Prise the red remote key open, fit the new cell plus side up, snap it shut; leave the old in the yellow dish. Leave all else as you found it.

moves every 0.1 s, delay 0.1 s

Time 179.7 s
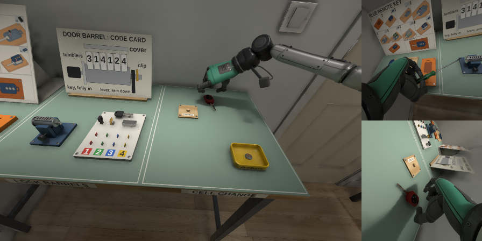C542 R535572373492591540402500480030t516516607i516578607m506544574r490541566l478539559e603527289 L372554296527596511539500408002t518467607i519443608m507456568r490459561l480462555e379533187 E486527

R504473482
R504479484
R503487488
R502493494
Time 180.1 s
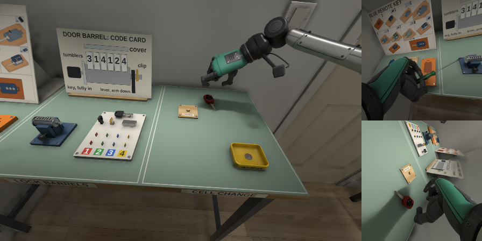C542 R537563367492591540402500480030t516516607i516578607m506544574r490541566l478539559e607524285 L372554296527596511539500408002t518467607i519443608m507456568r490459561l480462555e379533187 E486527

hold
hold
hold
B498495496
B494486488
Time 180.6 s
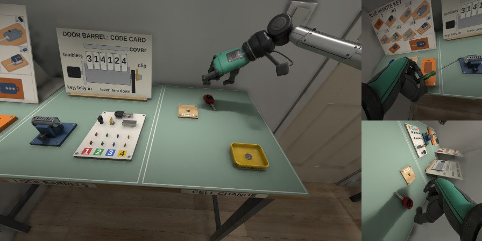C542 R537562367492591540402500480030t516516607i516578607m506544574r490541566l478539559e608523285 L372554296527596511539500408002t518467607i519443608m507456568r490459561l480462555e379533187 E486527

B489475478
B484466470
B480458463
B478453459
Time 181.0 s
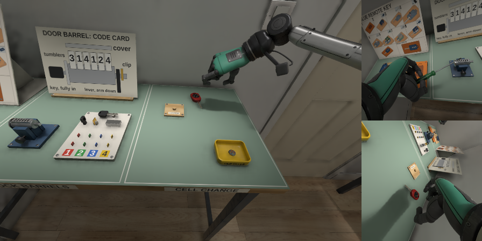C542 R537562367492591540402500480030t516516607i516578607m506544574r490541566l478539559e611523283 L372554296527596511539499408002t518467607i519443608m507456568r490459561l480462555e382533188 E486527

B477451456
B477451457
B478454459
B480459464
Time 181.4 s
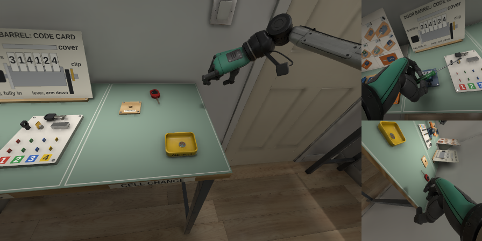C542 R537563367491591540402500480030t516516607i516578607m506544574r490541566l478539559e607523285 L372554296527596511539500408002t518467607i519443608m507456568r490459561l480462555e378533187 E486527

B484467470
B489476479
B495487488
B498493493
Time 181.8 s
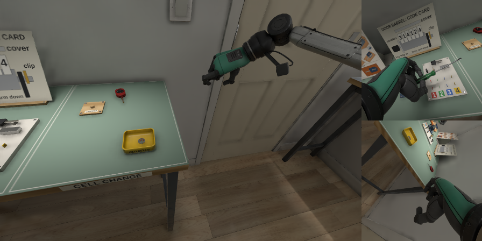C542 R537562367491591540402499480030t516516607i516578607m506544574r490541566l478539559e607524285 L372553296526596511539500408002t518467607i519443608m507456568r490459561l480462555e378533188 E486527

B499489490
B496476481
B494463471
B491453463
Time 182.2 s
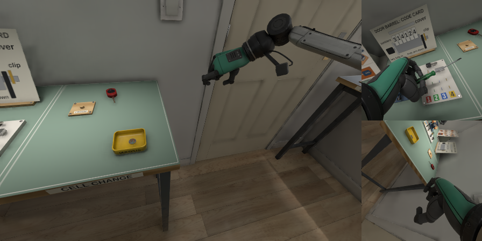C542 R537562367493591540402501480030t516516607i516578607m506544574r490541566l478539559e612523284 L373555295528595511539499408002t518467607i519443608m507456568r490459561l480462555e383533189 E486527

B490447458
B489444455
B490445455
B491449458
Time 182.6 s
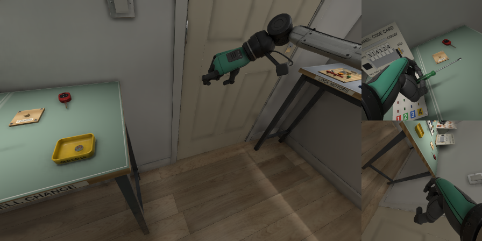C542 R537562367492591540402500480030t516516607i516578607m506544574r490541566l478539559e611523283 L372554296527596511539500408002t518467606i519443608m507456568r490459561l480462555e381533189 E486527

B492455463
B493464470
B496475479
B498488490
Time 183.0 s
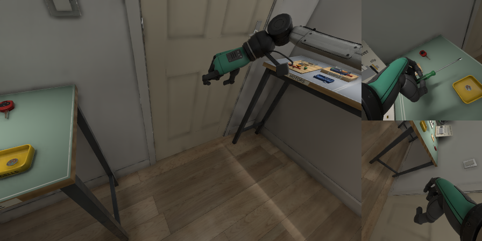C542 R536563367491591540402499480030t516516607i516578607m506544574r490541566l478539559e606524285 L372553296526596511539500408002t518467606i519443608m507456568r490459561l480462555e378533187 E486527

hold
hold
hold
hold
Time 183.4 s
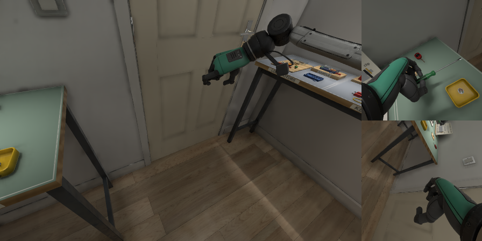C542 R537562367492591540402500480030t516516607i516578607m506544574r490541566l478539559e608523285 L372554296527596511539499408002t518467606i519443608m507456568r490459561l480462555e379533187 E486527

hold
hold
hold
hold
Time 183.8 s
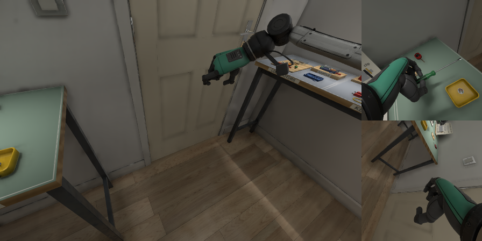C542 R537562367492591540402500480030t516516607i516578607m506544574r490541566l478539559e607523285 L372554296527596511539500408002t518467606i519443608m507456568r490459561l480462555e379533187 E486527

hold
hold
E505499
E523497
E553494
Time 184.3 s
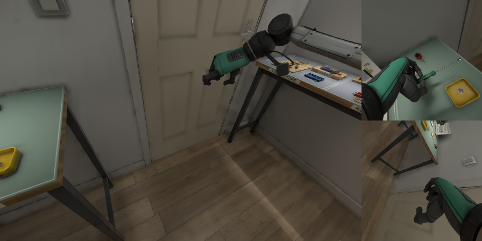C542 R539562366492591540402500482030t516516607i516578607m506544574r490541566l478539559e608524283 L374554298527596511537500407002t518467606i519443608m507456568r490459561l480462555e378533189 E487527

E589491
E621487
E643485
E652483
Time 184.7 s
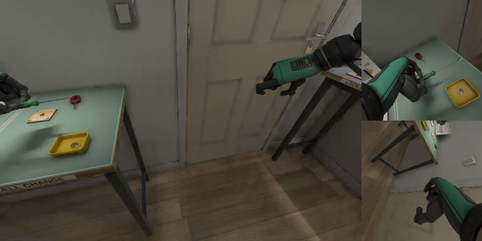C539 R591564340509591540402500522030t516516607i516578607m506544574r490541566l478539559e622525236 L412555342529596499498500400002t518467606i519443608m507456568r490459561l480462555e373534240 E511525

E648484
E630486
E601489
E564493
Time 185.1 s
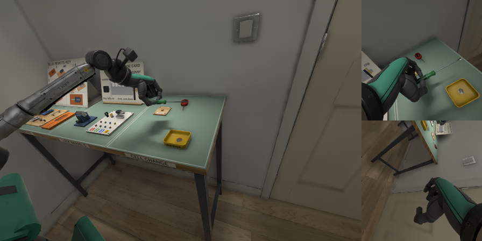C532 R637567275528591529428500570030t516516607i516578607m506544574r490541566l478539559e609528171 L486558371524596484446500416002t518467606i519443608m507456568r490459561l480462555e399538305 E543521

hold
hold
hold
hold
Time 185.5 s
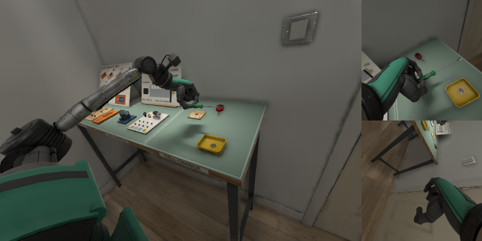C530 R641567259532591526437500578030t516516607i516578607m506544574r490541566l478539559e601528159 L502559372522596481437500423002t518467606i519443608m507456568r490459561l480462555e409538316 E550520

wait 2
L493499502500495500500
L486499504500489501500
L478499506500483501500
L472499508500478502500
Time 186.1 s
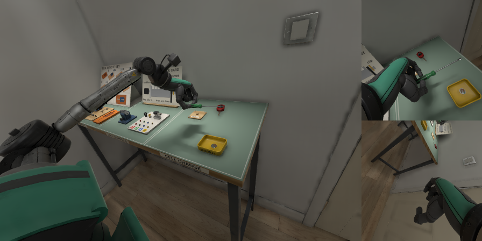C530 R641567259532591526437500578030t516516607i516578607m506544574r490541566l478539559e601528159 L499559373523596483444499417002t518467606i519443608m507456568r490459561l480462555e407538314 E550520

L467498510500474502500
L464498511500471502500
L462498512500470502500
L462499512500470503500
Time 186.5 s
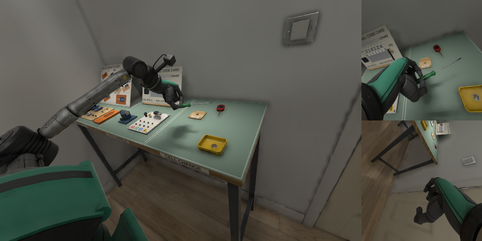C530 R641567259532591526437500578030t516516607i516578607m506544574r490541566l478539559e601528159 L484558379526596494483498401002t518467606i519443608m507456568r490459561l480462555e402538308 E550520

L464501511500469503500e496501495
L468506510500469503500e498503498
L475514508500470502500
L481523506499470503500
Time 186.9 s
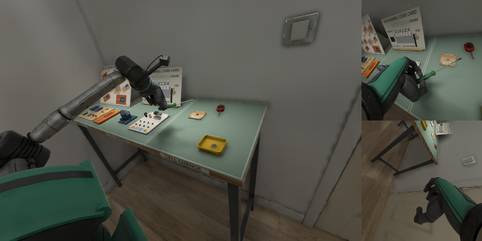C530 R641568259532591526437500578030t516516607i516578607m506544574r490541566l478539559e602529159 L472560383524597503521498402002t518467606i519443608m507456568r490459561l480462555e400539307 E550520

L487532503499469503500
L491536502500469503500
L494537501500470502500
L494536502500472502500
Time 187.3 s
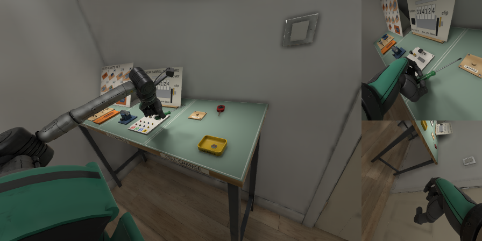C530 R641568260532591526437500578030t516516607i516578607m506544574r490541566l478539559e601529159 L466573385518598511559498420002t518467606i519443608m507456568r490459561l480462555e404538311 E550520

L495532502500475502500
L495526501500479502500
L497518500500485502500
L497512500500490501500
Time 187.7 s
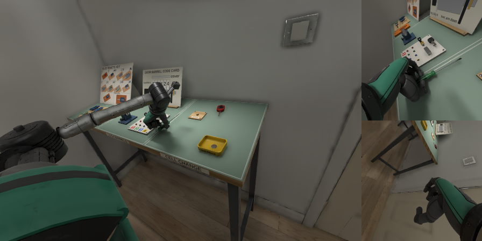C530 R641568259532591526437500578030t516516607i516578607m506544574r490541566l478539559e601529159 L464586385511598515582500443002t518467606i519443608m507456568r490459561l480462555e409538316 E550520

L499506500500495500500
L499502500500498500500
hold
hold
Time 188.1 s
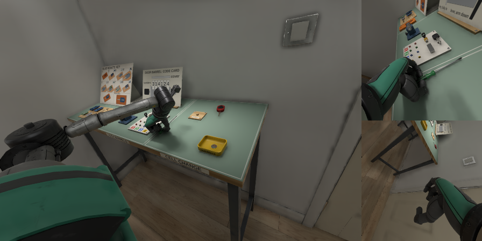C530 R641568260532591526437500578030t516516607i516578607m506544574r490541566l478539559e601529159 L464587386509598517586501449002t518467606i519443608m507456568r490459561l480462555e410539317 E550520

hold
Lt500496498i500505498l500500499
Lt500501500i500501500l500500501
Li500499500l500500501
Lt500502500i500498500l501500500
Lt500502500i500497500
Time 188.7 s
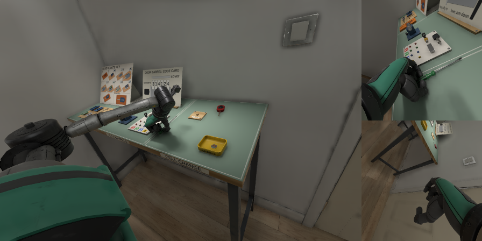C530 R641568260532591526437500578030t516516607i516578607m506544574r490541566l478539559e601529159 L464588386509598517586501449004t518468606i519442608m507456568r490459561l479462555e410539317 E550520

Lt500503501i500497500
Lt499508500i499490500m500500502r500500502l500500501
L500500500t499508500i499492500m500500504r500501503
Lt499503500m500500505l499499504
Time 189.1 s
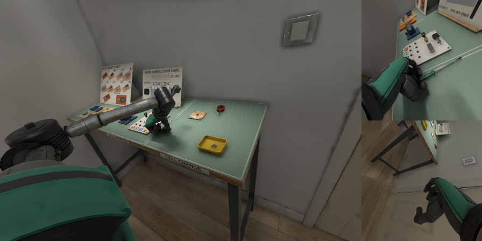C530 R641568260532591526437500578030t516516607i516578607m506544574r490541566l478539559e602529159 L464588386509598516586500449015t518475607i518433608m507456570r490459562l479462556e410539317 E550520

Li499499500r500501503l500499503
L500494500r500500502
L500485500r500500502
L500474499500500499500t500499499l500499501
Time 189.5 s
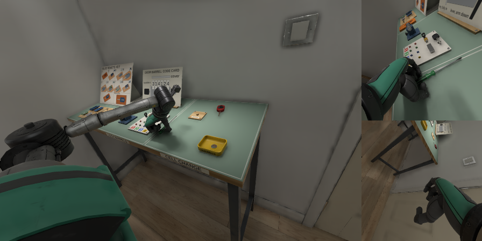C530 R641568259532591526437500578030t516516607i516578607m506544574r490541566l478539559e602529159 L464586386509598516586500449015t517474607i517432608m507456573r490460565l479462559e410538317 E550520

L498464498501500498500m500500501
L494458495504500494500e489501490
L489456491507500489500
L486461488509500487500
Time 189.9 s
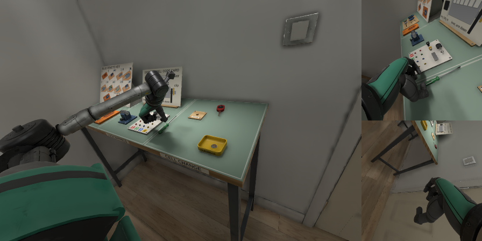C530 R641568259531591526437500578030t516516607i516578607m506544574r490541566l478539559e601528159 L461569384517596521586496449014t517474606i517432608m507456574r490460566l478461559e406538313 E550520

L486468488509500487500
L488477490507500488500
L491483493505500491500
L494489495503500494500
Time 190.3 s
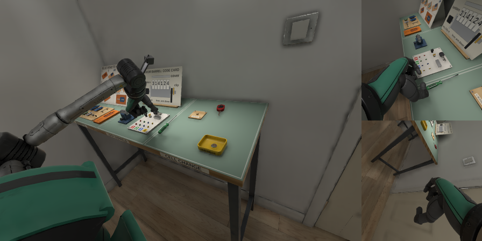C530 R641567259532591526437500578030t516516607i516578607m506544574r490541566l478539559e602528159 L457559380532590531584488448014t517474606i517432608m507456574r490460566l478461559e398538303 E550520

hold
hold
hold
hold
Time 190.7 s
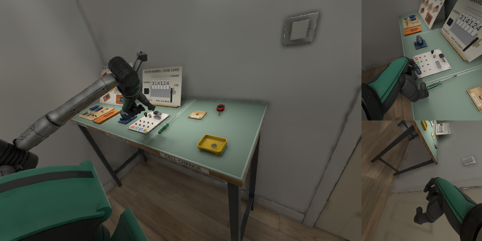C530 R641567259532591526437500578030t516516607i516578607m506544574r490541566l478539559e601528159 L457557380534588532584486448014t517474606i517432608m507456574r490460566l478461559e397539302 E550520

hold
hold
hold
hold
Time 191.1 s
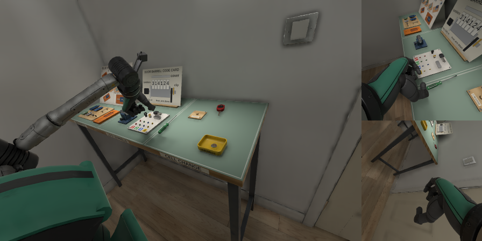C530 R641567259532591526437500578030t516516607i516578607m506544574r490541566l478539559e601528159 L457557380534588532584486448014t517474606i517432608m507456574r490460566l478461559e397539302 E550520

hold
hold
hold
hold
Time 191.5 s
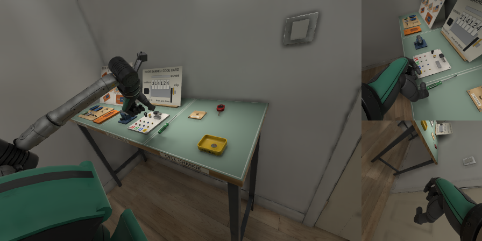C530 R641567259532591526437500578030t516516607i516578607m506544574r490541566l478539559e601528159 L457557380534588532584486448014t517474606i517432608m507456574r490460566l478461559e397539302 E550520

done
